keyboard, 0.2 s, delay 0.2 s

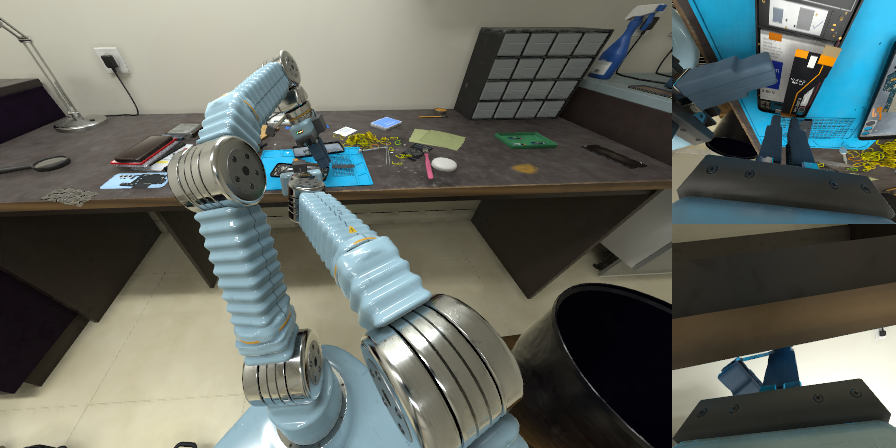R -103 322 550, -21 26 94, -98 0 -22, 0. L -33 305 573, 42 91 -7, 16 0 99, 12. Camera 347, 0 69 72, 100 0 0

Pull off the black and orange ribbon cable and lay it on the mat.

L> x2
